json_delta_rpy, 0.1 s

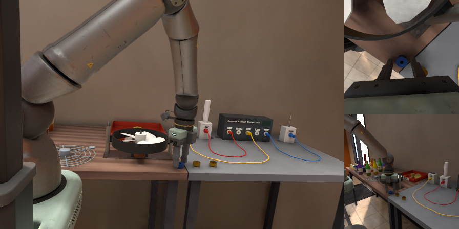R 302 -392 822, 0 0 -100, 72 -70 0, 44. Base. Camera -460 -207 1130, 97 -18 -18, -17 -98 9

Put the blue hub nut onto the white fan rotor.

{"arm": {"position": {"x": 0.1, "y": -0.2, "z": -1.3}}}
